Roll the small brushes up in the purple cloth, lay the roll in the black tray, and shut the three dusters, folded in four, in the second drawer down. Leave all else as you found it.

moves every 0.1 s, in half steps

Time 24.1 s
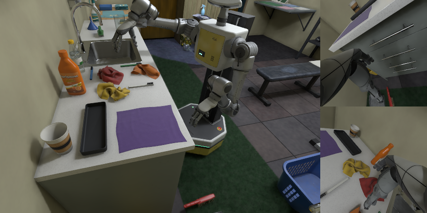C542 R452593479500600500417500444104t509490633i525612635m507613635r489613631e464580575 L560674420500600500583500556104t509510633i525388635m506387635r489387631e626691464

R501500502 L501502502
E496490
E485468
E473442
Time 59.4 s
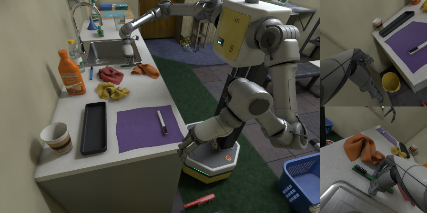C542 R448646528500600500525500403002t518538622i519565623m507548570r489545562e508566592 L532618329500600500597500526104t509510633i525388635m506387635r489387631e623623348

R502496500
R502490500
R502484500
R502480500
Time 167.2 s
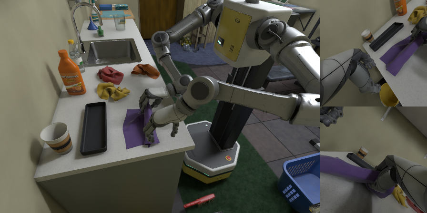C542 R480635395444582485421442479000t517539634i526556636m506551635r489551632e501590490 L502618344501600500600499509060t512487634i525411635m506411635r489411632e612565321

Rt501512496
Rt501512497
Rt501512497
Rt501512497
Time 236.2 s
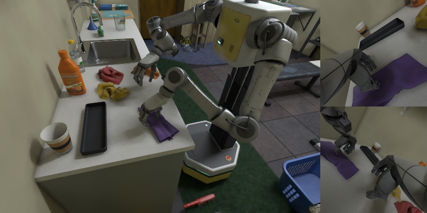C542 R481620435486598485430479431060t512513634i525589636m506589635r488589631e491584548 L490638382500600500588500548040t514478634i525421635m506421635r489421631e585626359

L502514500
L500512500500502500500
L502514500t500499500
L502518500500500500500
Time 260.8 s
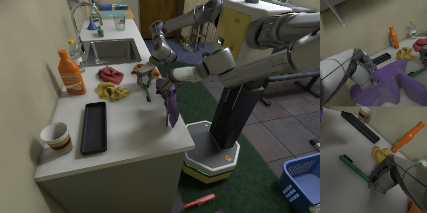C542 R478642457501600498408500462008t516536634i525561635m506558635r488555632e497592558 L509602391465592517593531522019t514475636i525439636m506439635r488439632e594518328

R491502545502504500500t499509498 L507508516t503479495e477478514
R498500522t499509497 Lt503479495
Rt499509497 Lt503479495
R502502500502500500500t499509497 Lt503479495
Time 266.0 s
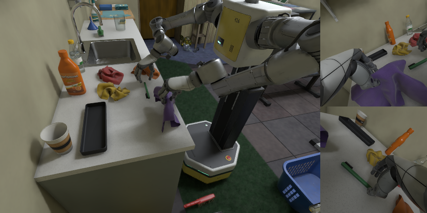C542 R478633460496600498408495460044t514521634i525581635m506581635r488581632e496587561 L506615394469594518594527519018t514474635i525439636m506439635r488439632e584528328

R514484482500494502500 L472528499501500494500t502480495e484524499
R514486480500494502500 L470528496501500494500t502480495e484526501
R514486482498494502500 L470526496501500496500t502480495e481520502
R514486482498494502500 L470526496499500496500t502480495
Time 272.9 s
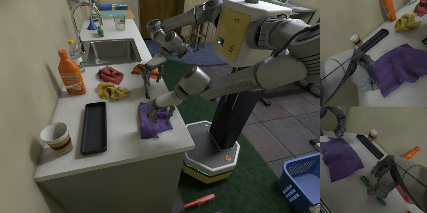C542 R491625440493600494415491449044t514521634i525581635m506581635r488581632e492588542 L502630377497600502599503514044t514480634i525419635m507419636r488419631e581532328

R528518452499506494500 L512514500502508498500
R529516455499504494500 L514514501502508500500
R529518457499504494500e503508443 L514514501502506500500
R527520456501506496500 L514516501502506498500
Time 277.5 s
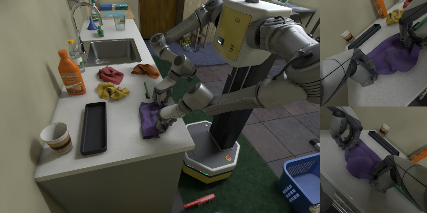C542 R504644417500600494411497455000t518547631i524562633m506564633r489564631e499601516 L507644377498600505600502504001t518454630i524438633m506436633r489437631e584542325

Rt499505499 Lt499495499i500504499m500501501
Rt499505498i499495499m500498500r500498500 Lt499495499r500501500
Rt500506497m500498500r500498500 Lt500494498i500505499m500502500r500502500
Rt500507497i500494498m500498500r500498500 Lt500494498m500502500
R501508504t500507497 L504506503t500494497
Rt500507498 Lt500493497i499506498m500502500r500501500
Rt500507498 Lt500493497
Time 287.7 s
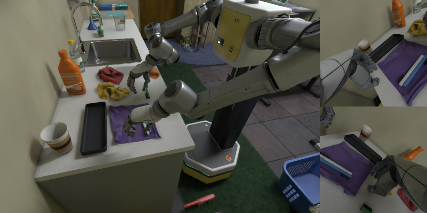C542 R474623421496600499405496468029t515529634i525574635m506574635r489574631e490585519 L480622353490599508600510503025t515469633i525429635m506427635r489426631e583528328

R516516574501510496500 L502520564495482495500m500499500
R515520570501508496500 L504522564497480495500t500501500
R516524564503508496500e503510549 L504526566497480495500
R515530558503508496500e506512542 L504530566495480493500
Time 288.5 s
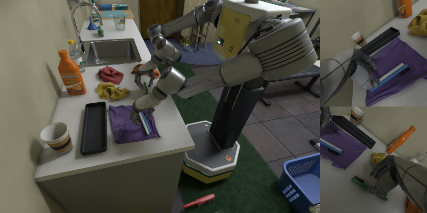C542 R480634445499600500403499478030t515527634i525574636m506574635r489574631e494593539 L481634379498600502595501531030t515472634i525427635m506426635r489426631e562535336

R507522526 L502524541497488495500e451506533
R505514515 L502514523e474504517
R503506505502502500500 L502504509e493500505
hold
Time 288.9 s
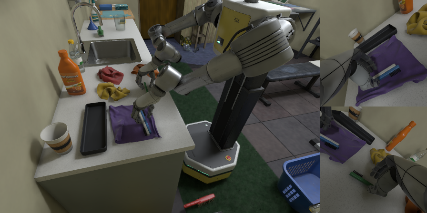C542 R480637448500600500402500479030t515527634i525574636m506574635r489574631e495595542 L481637385500600500593500536030t515472634i525427635m506426635r489426631e556537340

hold
R502510502 L502510500
R503522505498500498500 L502522500
R504530503 L502528500
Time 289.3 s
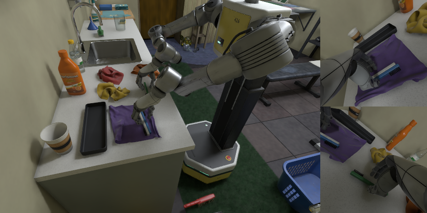C542 R481639448500600500402500479030t515527634i525574636m506574635r489574631e495596542 L481639384501600500593499536030t515472634i525427635m506426635r489426631e556538340

R504528503 L500524500
R504518501 L502516500
hold
hold
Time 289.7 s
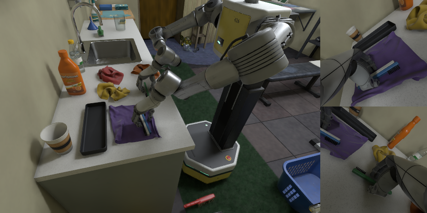C542 R481643448501600500402501480030t515527634i525574636m506574635r489574631e497598542 L481642384500600500593500536030t515472634i525427635m506426635r489426631e555541340

hold
Rt500503500i500496500m500497500r500496500 L502500500498500500500t500497500i500502500m500503500r500503500
Rt501504500i500495500m500495500r500495500 Lt501495500i500504500m500505500r500505500
Ri500494500r500495500 L502500502r500505500
Rt501504500i500494500m500495500r500495500 Lt501496500i500504500m500505500r500505500
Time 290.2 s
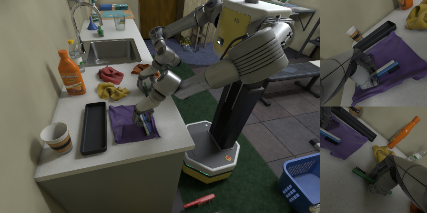C542 R481643448501600500402501480022t515531634i525569636m506570635r489570631e497598542 L481642384501600500593500536022t515468634i525430635m506430635r489430631e555541340

Ri500494500m500495500r500495500 Lt501497500i500504500m500505500r500505500
Rt500503500i500494500m500495500r500495500 Lt500501500i500504500m500502500r500505500
Rt501503500i500494500m500495500r500495500 Lt500498500i500499500
Rt501504500i500494500m500495500r500495500 Lt501492498i500501499r500501500
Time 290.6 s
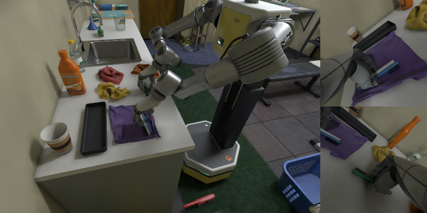C542 R481643448501600500402501480012t516534634i525562636m506564635r489564631e497598542 L481642384501600500593500536021t515470635i525432635m506433635r489435632e555541340

Ri500494499m500495500r500495500 Lt501488497i500502499m500502499r500501500
Rt500499500i500499499m500495500r500494500 Lt501490497i499504499
Rm500495500r500500499 Lt501491498i499505499m500504499r500502499
Rt500503500i499498500m500500499r500499499 Lt501492498i499506499
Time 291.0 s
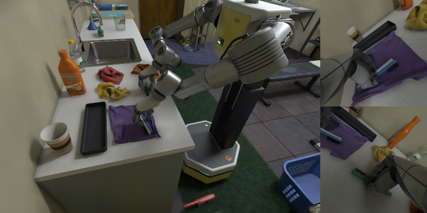C542 R481643448501600500402501480010t516533634i525559635m506558636r489559632e497598542 L481642384501600499593500536019t516467634i525431635m507432635r489434632e555541340

Rt501509498i499495499m500500499r500499499 Lt500492498
Rt501513497i499494498r500499500 Lt501491498i500505499m500503499r500501500
Rt501511497m500498499 Lt501491498
Rt501510497i499494498m500497499 Lt501491498
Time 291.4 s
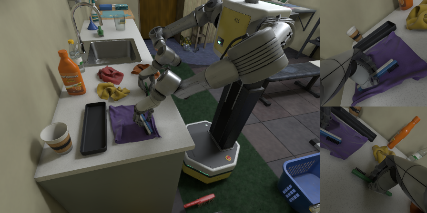C542 R481643448501600500402501480007t516535634i525558636m507559635r489559631e497598542 L481642384501600500593500536018t516467634i525432635m507433636r489435632e555541340

Rt501510497 Lt501491498
Rt501510497 Lt501491498
Rt501510498 Lt501491498
Lt501491498
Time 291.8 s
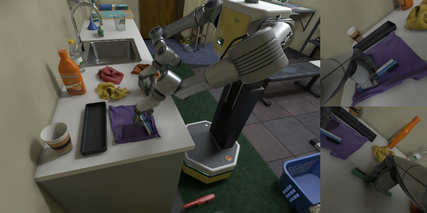C542 R481643448501600500402501480007t516535634i526558636m507559635r489559631e497598542 L481642384501600499593500536019t516467634i525432635m507433636r489435632e555541340

Lt501491498r500502499
Lt501491498
R502502502 Lt501491498
Lt501491498r500501500
Lt501491498
Lt501491498
Lt501491498
Lt501491498
Lt501491498
Lt501491498
Lt501491498
Lt501491498
Lt501491498
Lt501491498m500502499
Rt501510497i498493498m500499500r500498499 Lt501491498
Lt501491498
Lt501491498
Lt501491498
Lt501491498
Lt501491498
Lt501491498r500502499
Lt501491498
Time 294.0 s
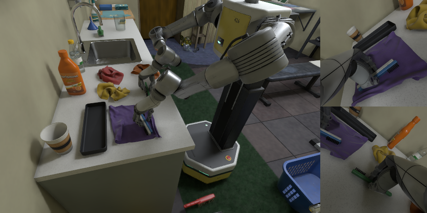C542 R481643448501600500402501480007t516535635i525558636m507559636r489559631e497598543 L481642384501600500593500536019t516467635i525432635m507433635r489435632e555541340

Lt501491498
Lt501491498r500501500
Lt501491497
Lt501491497
Lt501491498
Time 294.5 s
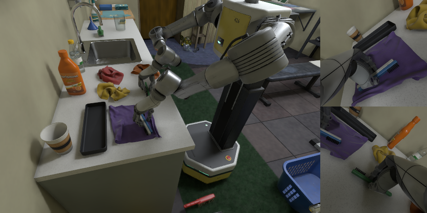C542 R481643448501600500402501480007t516535635i525558636m507559636r489559631e497598543 L481642384501600500593500536019t516467634i525432635m507433635r489435632e555541340

Lt501491498r500502499
Lt501491498
Lt501491498
Lt501491498r500501500
Lt501491498
Lt501491498
Lt501491498r500502499
Rt501510497i499493497r500499500 Lt501491498
Lt501491497
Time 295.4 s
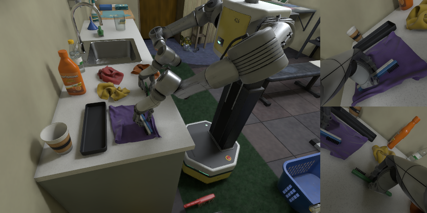C542 R481643448501600500402501480007t516535635i525558636m507559636r489559631e497598543 L481642384501600500593500536019t516467634i525432635m507433635r489435631e555541340

Lt501491497r500501500
Lt501491498
Lt501491498
R502498502 Lt501491498
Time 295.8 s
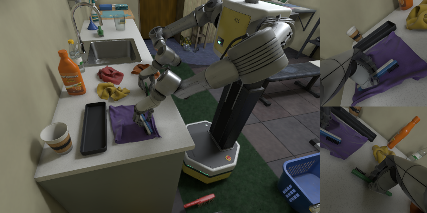C542 R481643448501600500402501480007t516535634i525558636m507559636r489559631e497598542 L481642384501600500593500536019t516467634i525432635m507433635r489435632e555541340

R502496502 L502498502t501491498r500502499
R500492502 L502494502t501491498
R502488502500498502500 L502492502t501491498
R502484500 L502490502502500502500t501491498r500501500
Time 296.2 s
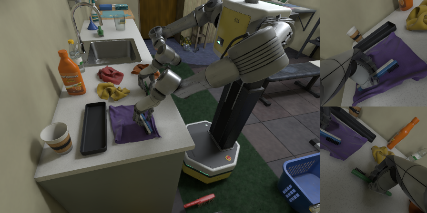C542 R481641449500600500402500479007t516535635i525558636m507559636r489559631e496597543 L481641384501600500593500536019t516467634i525432635m507433635r489435631e555540340

R502484502 L502490502t501491498
R502488502 L502494500t501491498
R502492502 L502496502t501491498r500502499
L502498502t501491498
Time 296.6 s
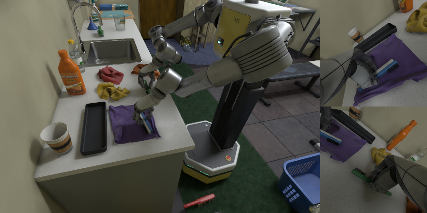C542 R481638448500600500402500479007t516535635i525558636m507559636r489559631e496596543 L481639384500600500593500536019t516467634i525432635m507433635r489435632e556540340

hold
Lr500501500
hold
hold
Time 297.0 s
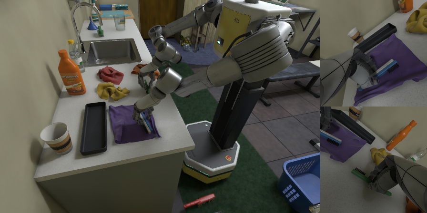C542 R481638448500600500402500479007t516535635i525558636m507559636r489559631e496596542 L481639384500600500593500536019t516467634i525432635m507433635r489435632e556539340

hold
Lr500502499
hold
Li499505498
L500500502500502500500r500501500
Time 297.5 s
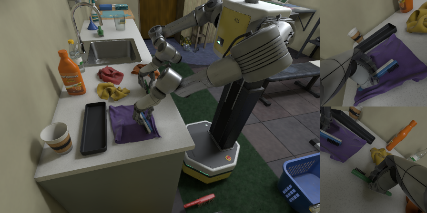C542 R481638448500600500402500479007t516535635i525558636m507559636r489559631e496596542 L481639384500600500593500536019t516467634i525432635m507433635r489435631e556539340

L497498504498504500500
L493494505494504499500t501491498
L486492508493508497500t501491498e480478519
L480492508493510497500t501491498r500502499e477476522
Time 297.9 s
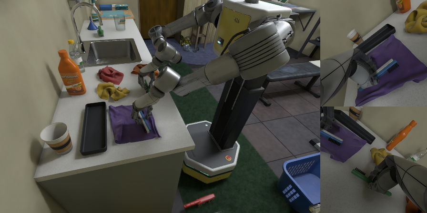C542 R481638448500600500402500479007t516535635i525558636m507559636r489559631e496596542 L479638385501600497595500533019t516467634i525432635m507433635r489435632e554538341

L476494508494512499500t501491498
L478500508498512500500t501491497
L478502506500512500500t501491497r500501500
L480506506500512502500t501491498
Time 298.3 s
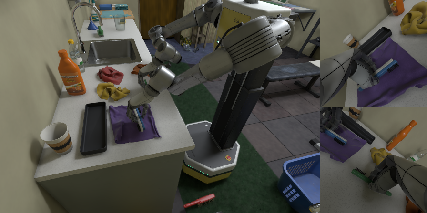C542 R481638449500600500402500479007t516535635i525558636m507559636r489559631e495596542 L474638386502600495597500524019t516467634i525432635m507433635r489435631e551536344

L486512508500510502500t501491498
L491518506502506500500t501491498
L495516503t501491498r500502499
L500514500502500500500t501491498
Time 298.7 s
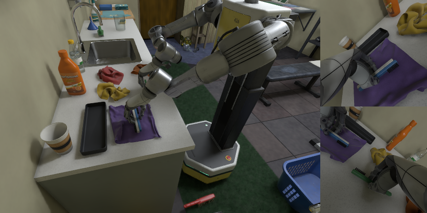C542 R481638449500600500402500479007t516535635i525558636m507559636r489559631e495596542 L472641387501600496598499519019t516467634i525432635m507433635r489435632e550539345

Rt501510497r500497499 Lt501491498
Lt501491498r500501500
L502500502t501491498
Lt501491498
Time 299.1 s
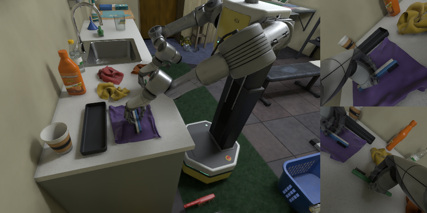C542 R481638448500600500402500479007t516535634i525558636m507559636r489559631e495596542 L472642387501600496598500520019t516467634i525432635m507433635r488435632e550540344

Lt501491498i500504499
Lt501491498
Lt500495499i500502500m500501500
Lt500499500i499500500m500501500r500501500
Lt500501500m500499500r500499500
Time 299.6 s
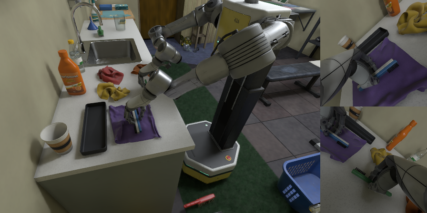C542 R481638449500600500402500479007t516535634i525558636m507559636r489559631e495596542 L472642387501600496598500520020t515468635i525431635m507432636r488435632e550540344

Li500499500
Lt500501500m500498500r500498500
Li500498500r500498500
Lt499504500i500496500m500496500r500495500
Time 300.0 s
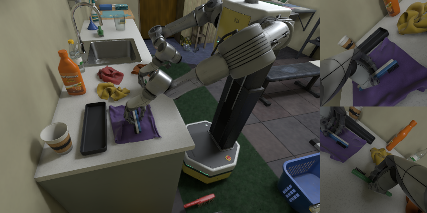C542 R481638449500600500402500479007t516535634i525558636m507559636r489559631e495596542 L472642387501600496598500520023t515469635i525430635m507431636r488433632e550540344

Lt499506500i500494500m500494500r500491500
hold
Lt500502500i500498500
hold
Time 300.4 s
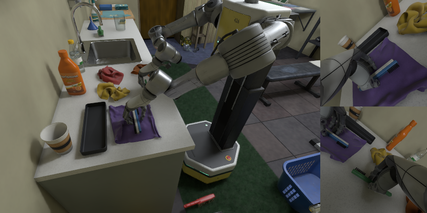C542 R481638449500600500402500479007t516535634i525558636m507559636r489559631e495596542 L472642387501600496598500520034t514474635i525425635m507425636r488424632e550540344

hold
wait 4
R499494496 L502486500
R496488489 L505472497502500502500
R492482478e488480475 L508458489e516460493
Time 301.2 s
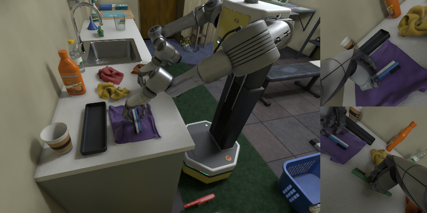C542 R480637447500600500402500479007t516535634i525558636m507559636r489559631e495596541 L472638386500600497598501520034t514474635i525425635m507425636r488424632e551538344

R492478468e486478467 L512454480
R490480457t501509498e488480459 L517458465504504501500
R489486453 L524472452506506503500
R490488447500498500500 L528478440506508503500
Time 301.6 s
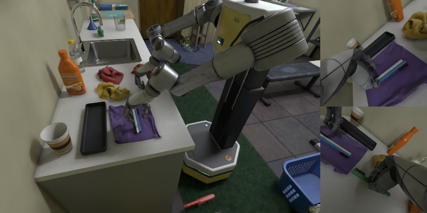C542 R477633438500600500402500479008t516535635i525558636m507559636r489558631e493592533 L475630378498600499599502517034t514474635i525425635m507425636r488424632e560531339

R492490447 L531484437506508503500
R491490449498498502500 L531484437506510503500
R491492449498498502500t501509498m499497499 L530486439506510503500t501497499i500502500m500503499r500503499
R490494445e496482446 L530488441506508503500t501495499i500501500m500502499
